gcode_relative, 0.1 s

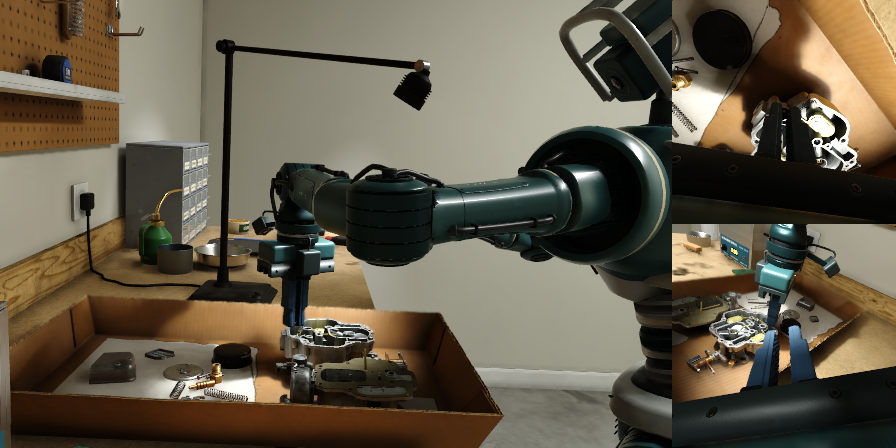R 409 217 178, 6 98 -21, 91 4 42, 12. L 406 396 78, 0 0 -100, -23 -97 0, 6. Camera -231 1007 368, 67 -73 -16, -73 -68 6

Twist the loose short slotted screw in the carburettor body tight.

T2 G91 G1 X0.0 Y0.0 Z0.0 A0.0 B0.1 C-0.3 S5.9
